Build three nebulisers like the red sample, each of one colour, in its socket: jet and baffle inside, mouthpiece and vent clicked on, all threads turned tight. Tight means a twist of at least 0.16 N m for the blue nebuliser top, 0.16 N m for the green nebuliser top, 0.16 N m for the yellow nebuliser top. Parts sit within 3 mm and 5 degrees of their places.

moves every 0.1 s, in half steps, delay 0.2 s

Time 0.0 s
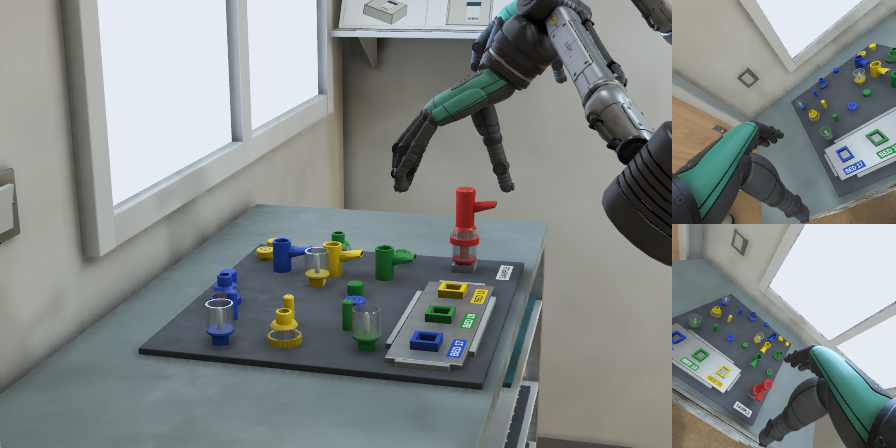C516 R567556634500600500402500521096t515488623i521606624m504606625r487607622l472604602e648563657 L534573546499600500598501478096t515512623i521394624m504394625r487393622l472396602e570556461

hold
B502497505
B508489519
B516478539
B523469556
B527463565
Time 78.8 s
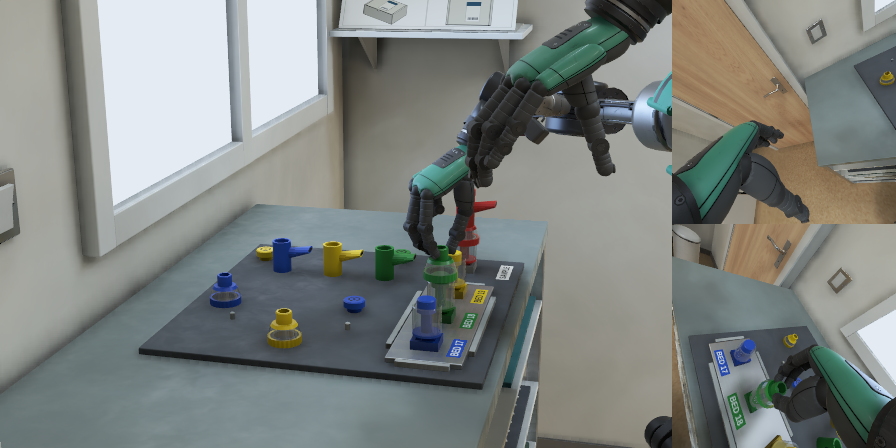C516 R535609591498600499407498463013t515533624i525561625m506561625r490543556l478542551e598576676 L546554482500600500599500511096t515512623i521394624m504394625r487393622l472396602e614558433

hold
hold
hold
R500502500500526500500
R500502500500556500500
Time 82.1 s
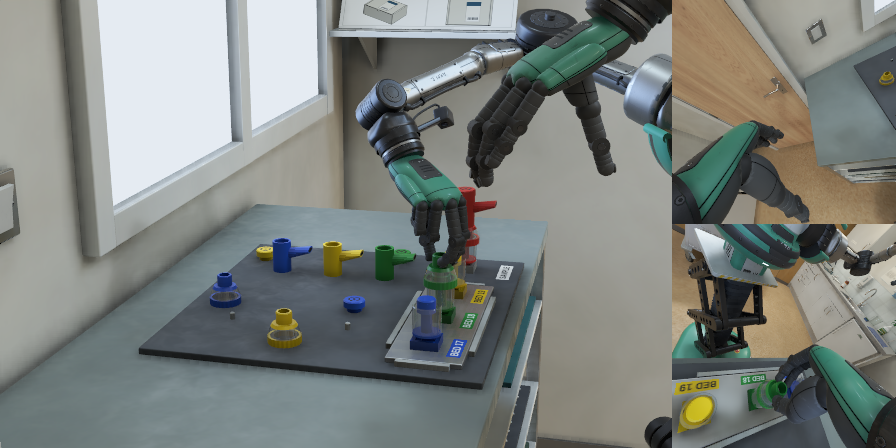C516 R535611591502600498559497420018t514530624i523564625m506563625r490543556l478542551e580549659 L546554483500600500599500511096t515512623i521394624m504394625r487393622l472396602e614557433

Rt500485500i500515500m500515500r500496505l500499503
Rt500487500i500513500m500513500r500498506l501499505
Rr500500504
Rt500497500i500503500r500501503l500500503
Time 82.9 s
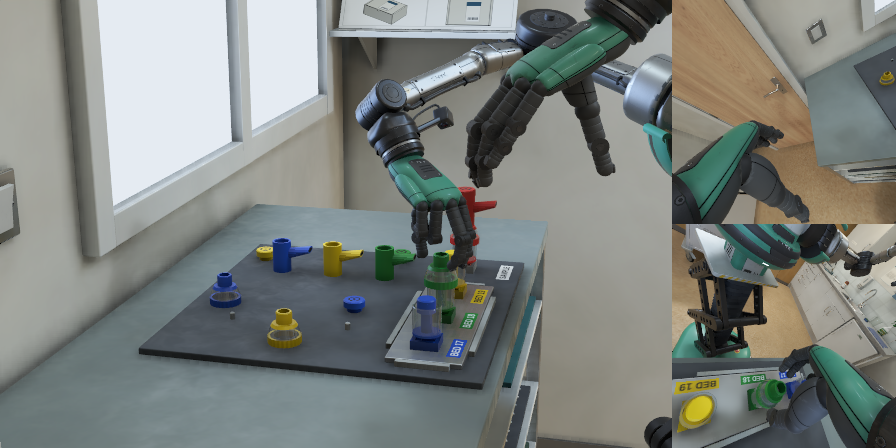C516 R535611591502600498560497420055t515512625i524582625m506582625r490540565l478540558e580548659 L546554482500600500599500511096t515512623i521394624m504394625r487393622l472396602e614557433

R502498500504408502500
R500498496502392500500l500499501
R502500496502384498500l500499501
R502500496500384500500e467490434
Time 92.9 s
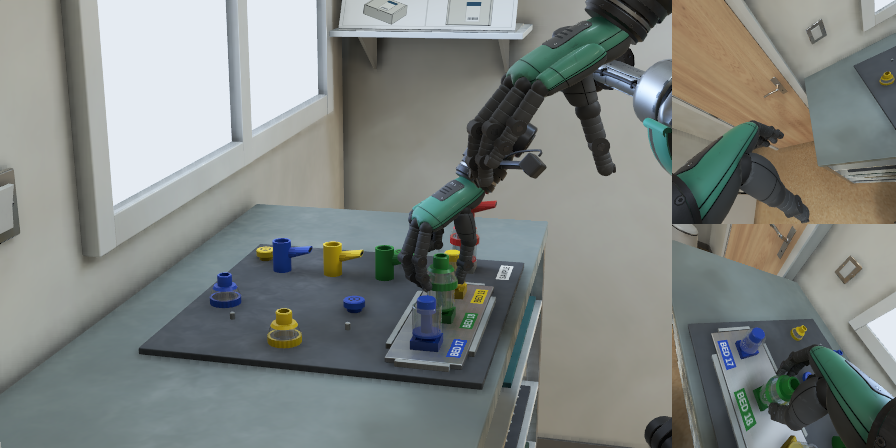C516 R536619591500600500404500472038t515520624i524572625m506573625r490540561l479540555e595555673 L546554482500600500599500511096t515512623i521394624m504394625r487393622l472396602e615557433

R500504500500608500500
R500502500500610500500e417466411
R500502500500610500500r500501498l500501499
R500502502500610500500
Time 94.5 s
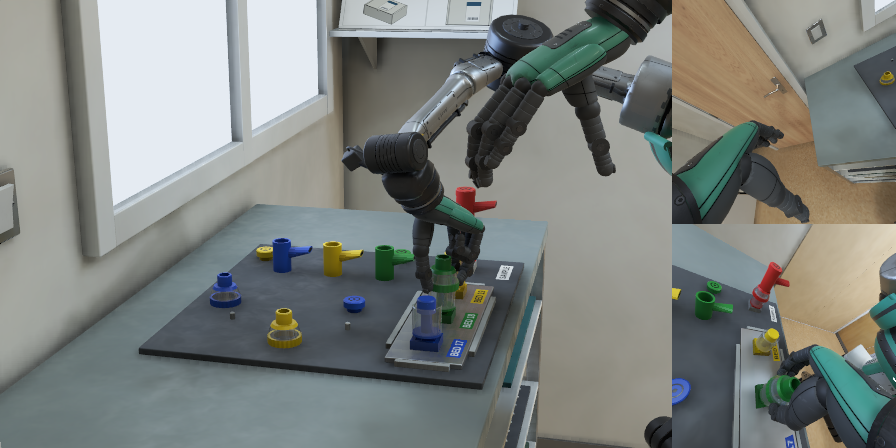C516 R536620591500600500591500542038t515519624i524572625m506573625r490543556l478542551e566550637 L546554482500600500599500511096t515512623i521394624m504394625r487393622l472396602e614557433

R500504502498574500500
R500504502498572500500
R500502502498572502500
R500502502500570502500t504522495i498489498m499489497
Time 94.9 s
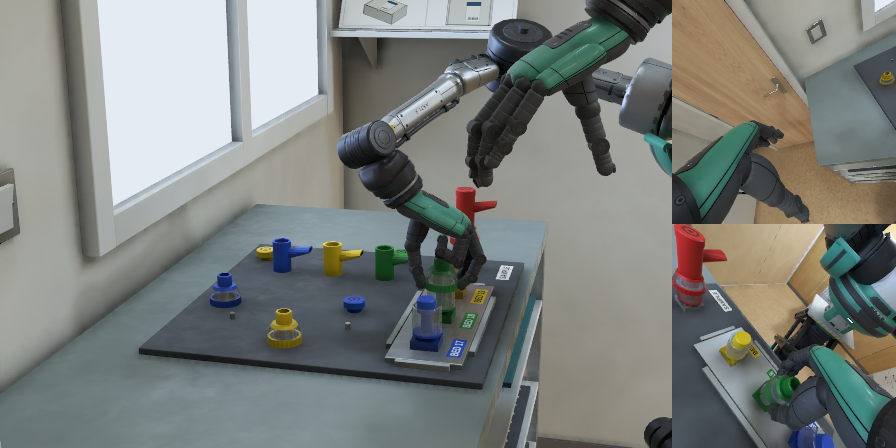C516 R535620591500600501599500489038t514519624i524572625m506573625r490543556l478542551e568551644 L546554482500600500599500511096t515512623i521394624m504394625r487393622l472396602e614557433

R500502502498570502500
R500504502498572500500t507522495
R502504502498574502500
R502504502500570502500t510522495
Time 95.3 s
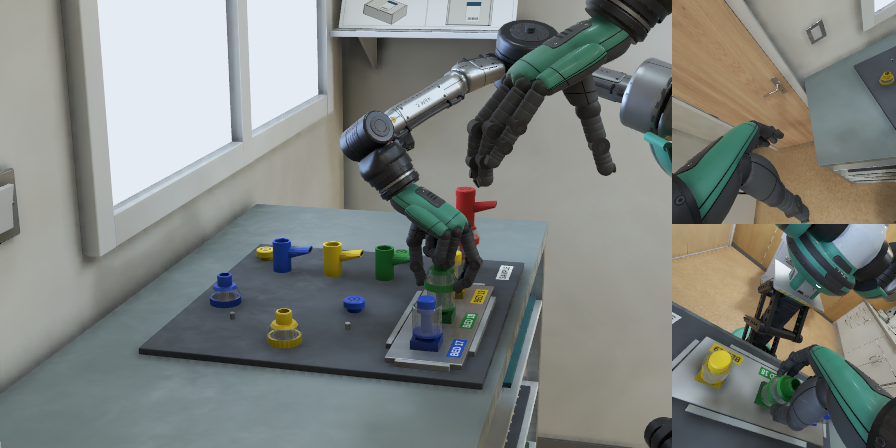C516 R536620591500600501586500450038t511520624i524572625m506574625r490543556l478542551e574552653 L546554482500600500599500511096t515512623i521394624m504394625r487393622l472396602e614557433

R500502502500548502500
R498502500t514523495m499487496
R496502498498508502500
Rt505520495i498494499m499486496
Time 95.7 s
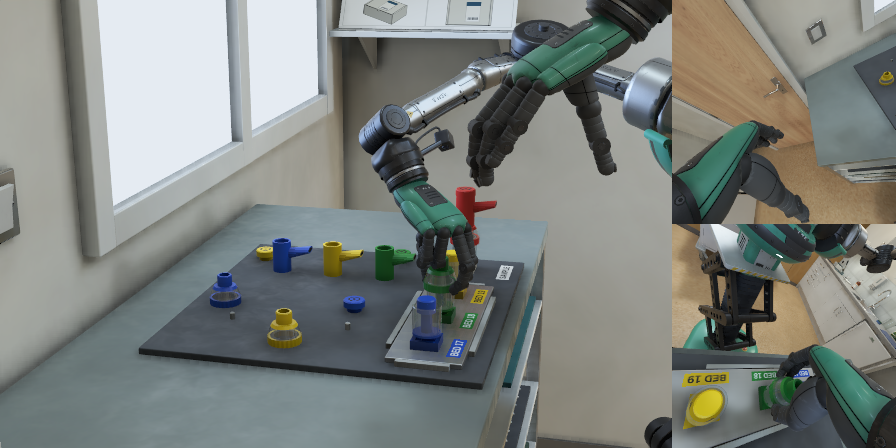C516 R537620592501600501561500421035t516522624i524568625m506574625r490543556l478542551e580553660 L547554483500600500599500511096t515512623i521394624m504394625r487393622l472396602e614557433

hold
R494502499500500502500t501512498i499497500m500491498
Rt501502500i500499500m500498500
Rt501499500i500501500m500501500
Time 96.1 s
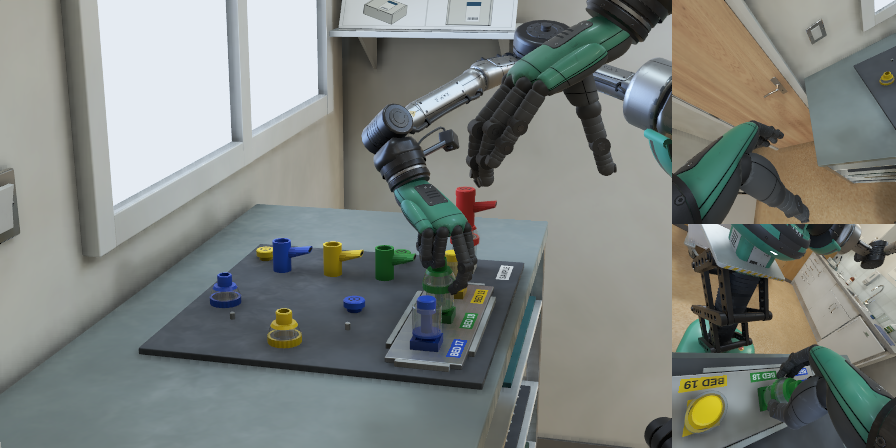C516 R537620592501600500560499420034t518522624i524568625m506574626r490543556l478542551e580553660 L546554483500600500599500511096t515512623i521394624m504394625r487393622l472396602e614557433

R496504500t501499500i500501500m500501500
Rt501498500i500502500m500502500
Rt500498500i500502500m500502500
Rt499493500i500510500m500507500r500498502l500499502
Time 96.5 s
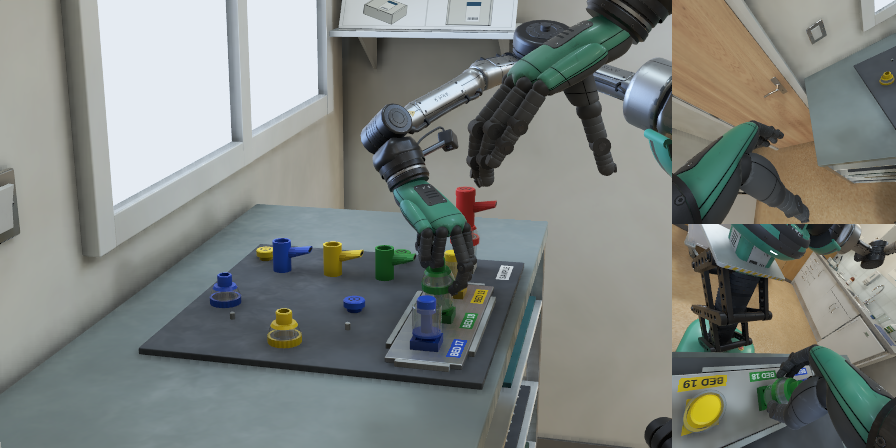C516 R536620591501600500560500420038t519520624i524570625m506576626r490543556l478542551e580553660 L546554482500600500599500511096t515512623i521394624m504394625r487393622l472396602e614557433

Rt498492500i499513500r500499504
Rt497494500i499510500m500503500r500498507l501498505
Ri500503500l501497504
Rt498499500r500500504l501499505
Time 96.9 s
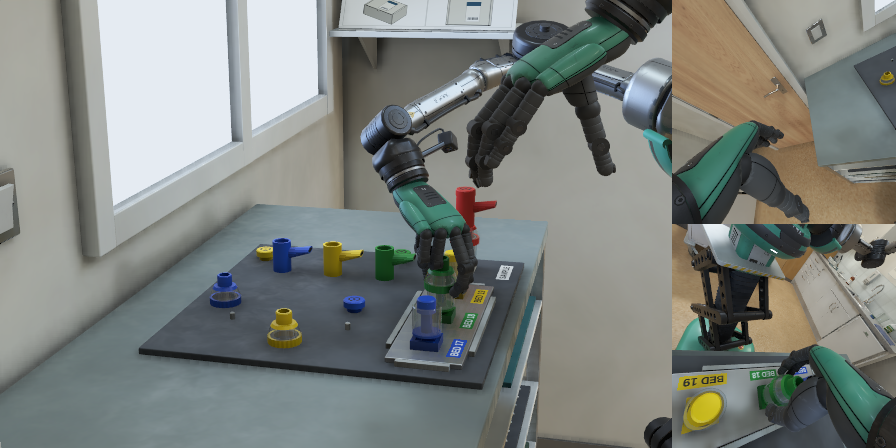C516 R536620592500600500560500420053t518513624i524581625m506583626r490542558l478541553e580553660 L546554482500600500599500511096t515512623i521394624m504394625r487393622l472396602e614557433

Rr500500502l501499504
Rr500500502l500500502
Rl500500501
Rr500500501l500500501
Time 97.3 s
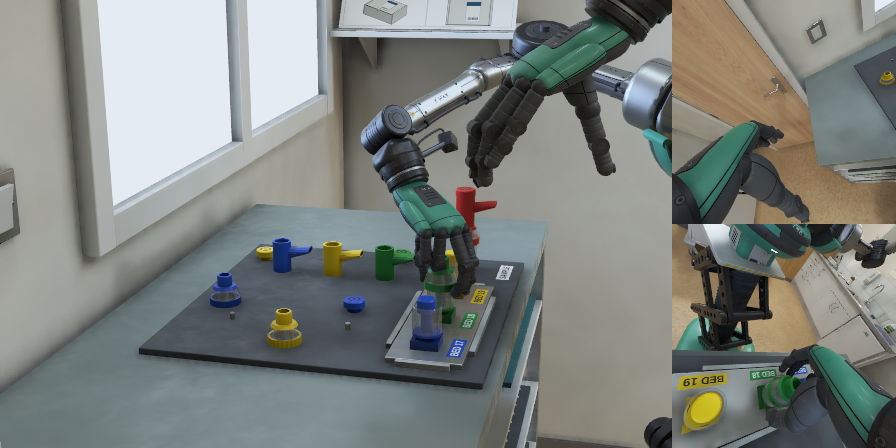C516 R536620592500600500560500420056t515511624i524582625m506582626r490541564l478539559e580553660 L546554482500600500599500511096t515512623i521394624m504394625r487393622l472396602e614557433

Rr500499501
hold
R500498500
R500480500
R500456500t500502500i500498500m500498499
R492428497500484500500t500507500i500493500m500492499
R481412494500462500500t500502500i500499500m500499500
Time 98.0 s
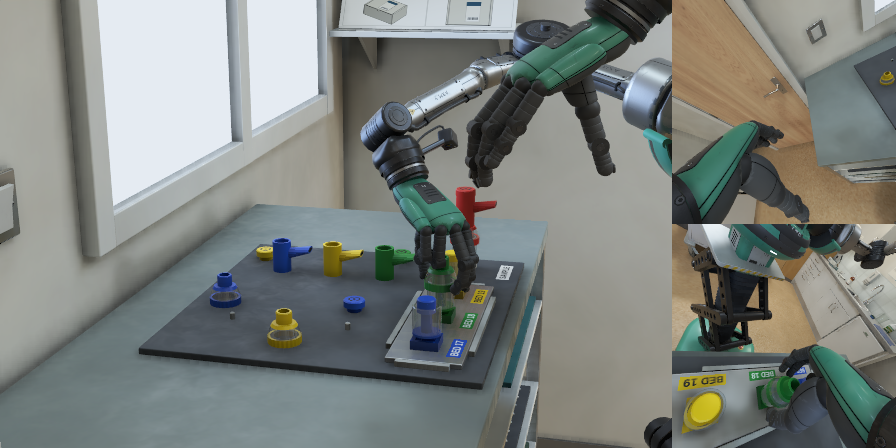C516 R536616592500600500560500420055t515512624i524582625m506582626r490540566l478539560e580552661 L546554482500600500599500511096t515512623i521394624m504394625r487393622l472396602e614557433

R467414488500438500500t500508499i499497499m500497499r500500499l501500499
R459432486502422500500t500502500i500496500m500497500r500500501l501500500
R455460485502412498500t500504500m500495500r500500501e437486391
R455480485502410498500t499503500i500496500
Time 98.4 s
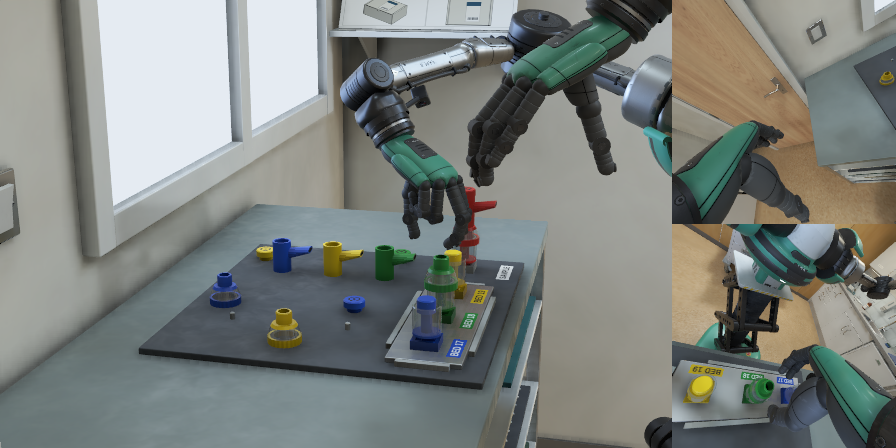C516 R529599590499600500589500454042t516519624i524576625m506576625r490540566l479539559e573547649 L546554482500600500599500511096t515512623i521394624m504394625r487393622l472396602e614557433

R455494487502412500500t500502500i500499500m500499500e455496391
R457502485500412500500t500499500e473472380
R455502485502412500500t500501500i500499500m500499500e492448366
R453496487502410502500t500510498i499495499m500495499r500500498l500501498e504448366
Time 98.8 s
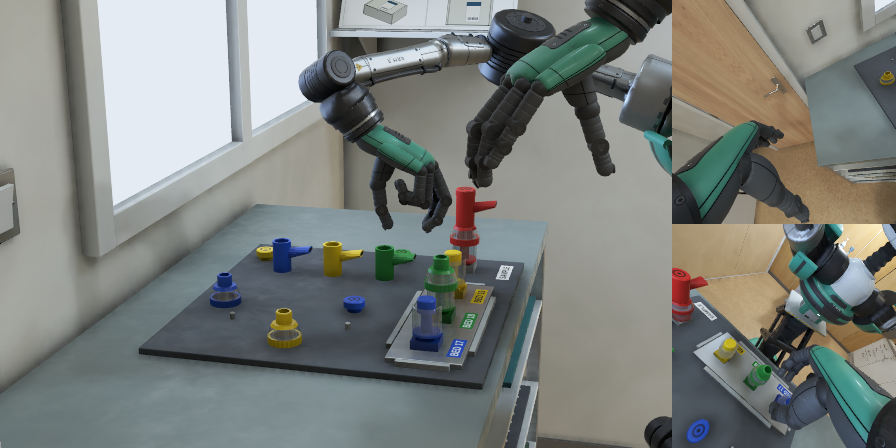C516 R521598587501600499600499505038t515520624i524574625m506574625r490540566l479539560e564545627 L546554482500600500599500511096t515512623i521394624m504394625r487393622l472396602e615557433

R453496487502410502500t499500500i500499500m500500501r500500499l500500499e510472390
R453498489502410502500t500502500i500499500m500499500e504496428
R453500489502410502500t500496501i501501501r500500501l500500501e497510468
R453502491502410502500t500499501m500499500e495514493
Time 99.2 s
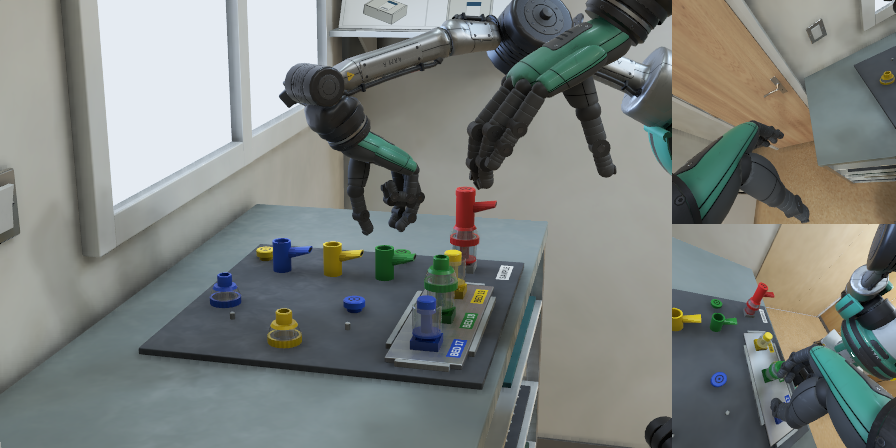C516 R512598584501600500579500561033t515523624i523571625m506572625r490540565l479539559e565539606 L546554482500600500599500511096t515512623i521394624m504394625r487393622l472396602e615557433

R453502491502410502500e498502500
R451500489502408502500e502490502
R451500487502408500500e505488513
R451500487500408500500e505486527
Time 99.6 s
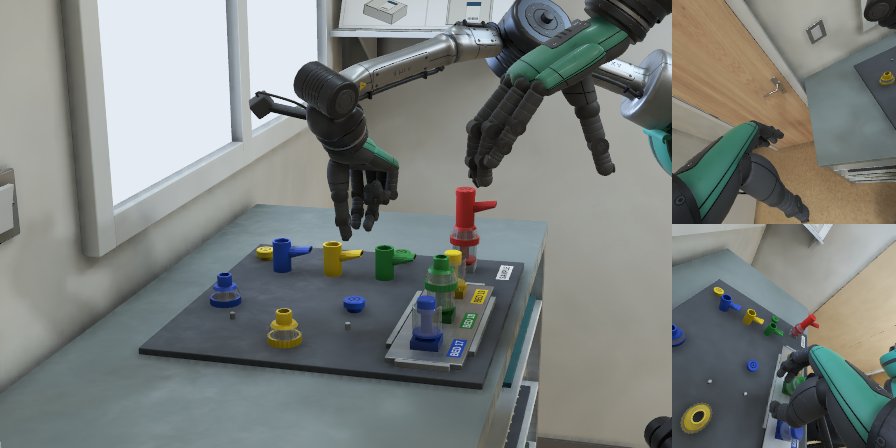C516 R503598582500600500529500596034t515522625i524572626m506571625r490540566l479539559e565540605 L546554483500600500599500511096t515512623i521394624m504394625r487393622l472396602e614557433

R451502491500410502500e502492542
R453502491500410502500e500498554
R453516491500410502500e497512564
R451530489500408502500
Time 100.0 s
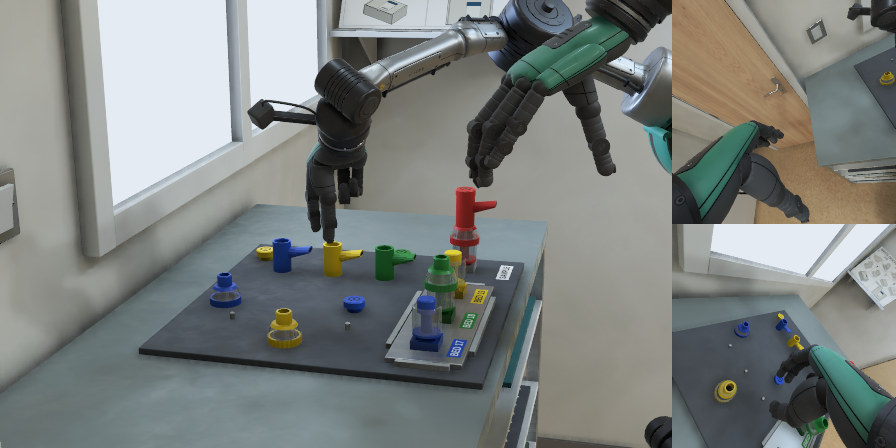C516 R494598580501600500469500595034t515522625i524572626m506571625r490540566l479539559e565538611 L546555482500600500599500511096t515512623i521394624m504394625r487393622l472396602e614557433

R453562489500414502500
R459590490500420502500
R469596493500438500500
R478578496500458500500
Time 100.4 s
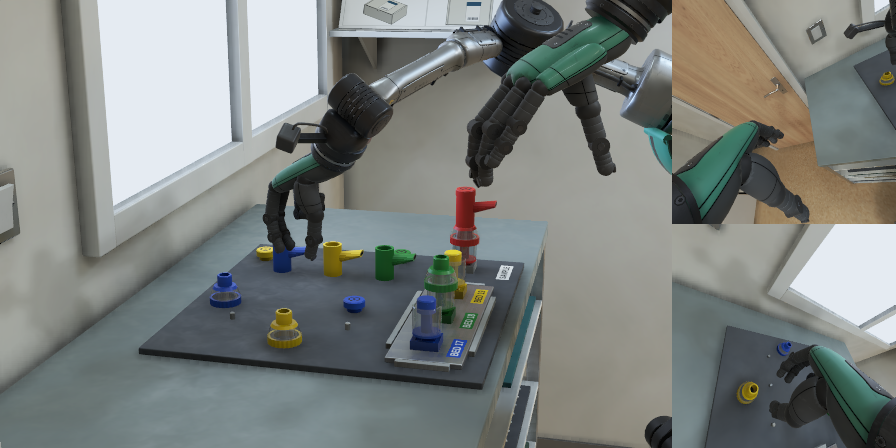C516 R484611577501600501418500557034t515522625i524572626m506571625r490540566l479539559e564543621 L546554482500600500599500511096t515512623i521394624m504394625r487393622l472396602e615557433

R488546497500478502500
R498520500
hold
hold
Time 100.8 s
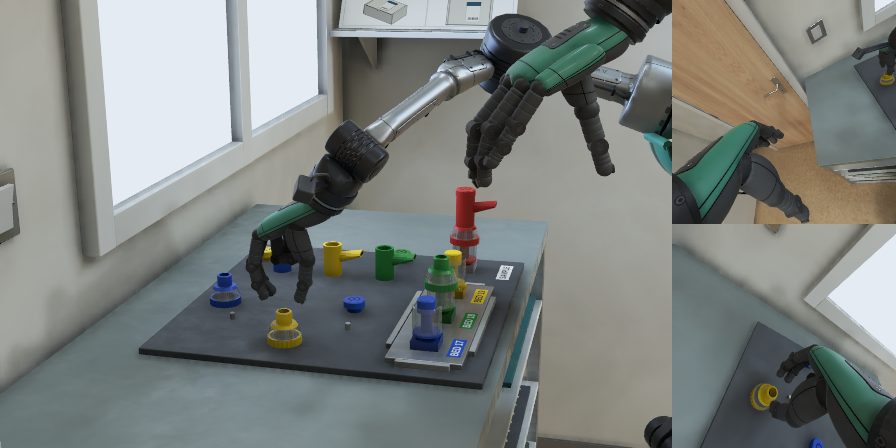C516 R482619576500600501411500546034t515522625i524572626m506571625r490540566l479539559e562548624 L546554482500600500599500511096t515512623i521394624m504394625r487393622l472396602e615557433

hold
hold
hold
R500500500
R500500502
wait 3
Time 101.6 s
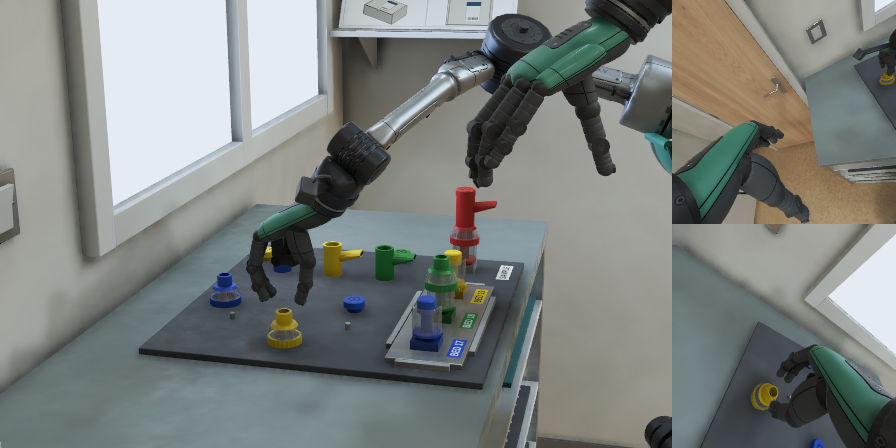C516 R482619577500600500411500546034t515522625i524572626m506571625r490540566l479539559e562548624 L546554482500600500599500511096t515512623i521394624m504394625r487393622l472396602e615557433

R502512498
R502526496t500505500i500496500m500497500
R502534498t500507500i500494500m500495500
R500530500i500493500m500495500
R502520500t500506500i499493500m500495500
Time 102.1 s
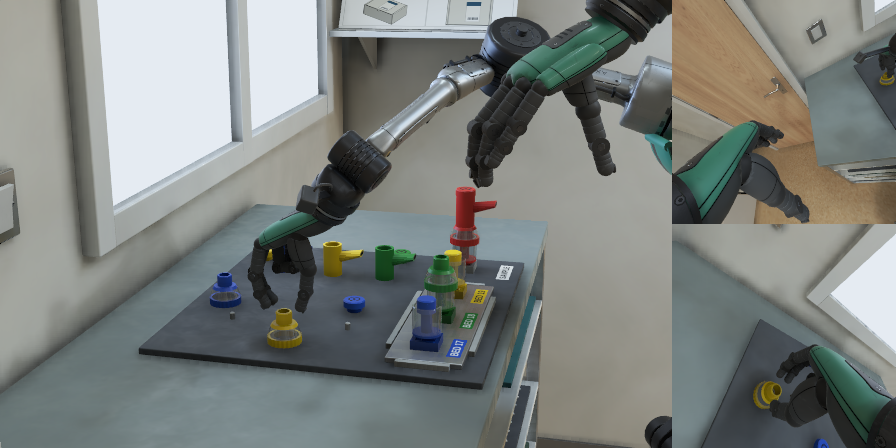C516 R482623576500600501411500546027t515526625i524568626m506569625r490540566l479539559e562550624 L546554482500600500599500511096t515512623i521394624m504394625r487393622l472396602e615557433

Rt500505500i499493500m500495500
Rt500506500i500493500m500495500
Rt500501499i500498499m500495500
Rm500497500
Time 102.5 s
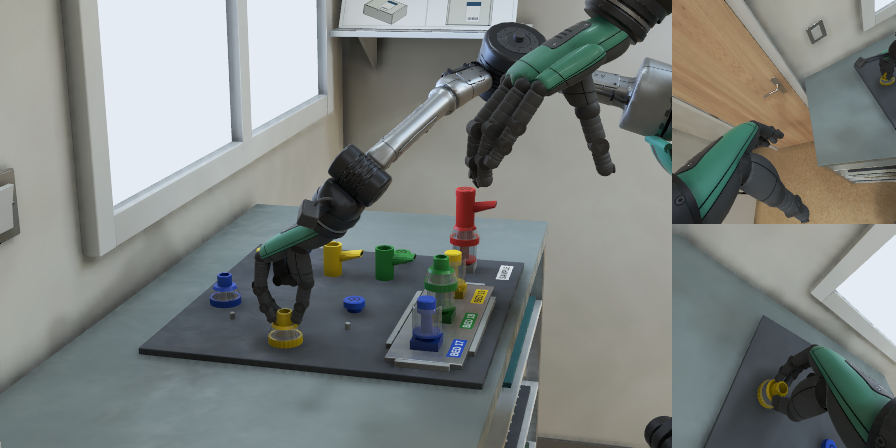C516 R482626576500600500411500546016t514531625i524561626m506563626r490540566l479539559e562551624 L546554482500600500599500511096t515512623i521394624m504394625r487393622l472396602e615557433

Rt501511497i499494498m500497498r500500499
Rt502519495i499490498m500495497r500500497l500500497
R500488500t502519495l501500497
R500468500t502517495i498490497m500493497r500500497
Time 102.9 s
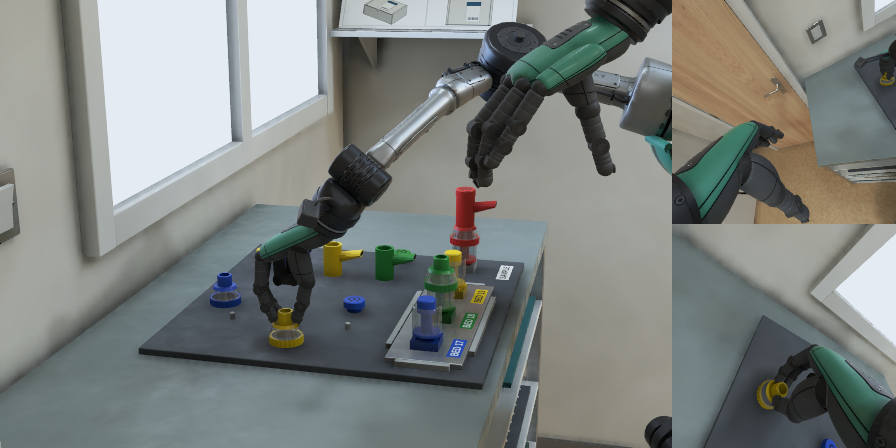C516 R482626576500600500411500546013t514532625i525560626m506562625r490540564l478539558e562551624 L546554482500600500599500511096t515512623i521394624m504394625r487393622l472396602e615557433

R517444510498492500500r500500497l501501498
R545424529498480500500t503515495l501500498
R570412546500470500500t503517495r500500497l500500498
R579408553500466500500t504519494i497489496m499491496r500501497l500500498
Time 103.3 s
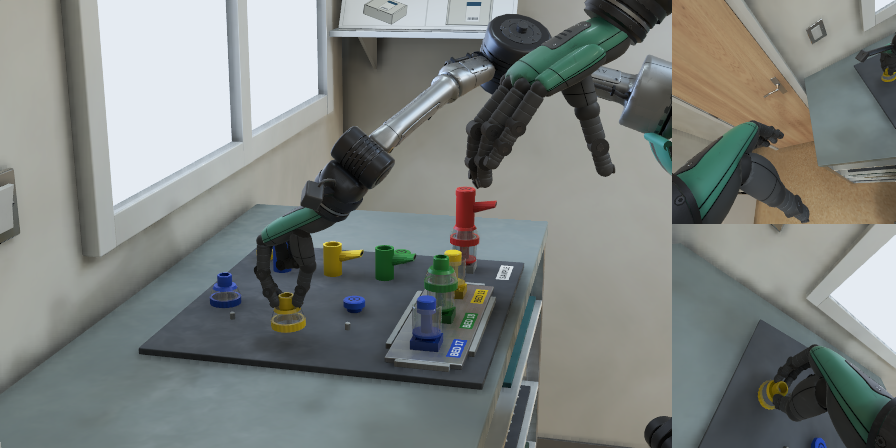C516 R487614580500600500408500538013t514533625i525560626m507562625r490540561l479540555e565545630 L546555482500600500599500511096t515512623i521394624m504394625r487393622l472396602e615557433

R585418553500462498500t504521493i497488496l500500498
R588432558500460498500t504522492i497487495m499490496r500501498l500501498e585482610
R596454561500456498500r500501498l500501498
R604474565500454498500m500491496
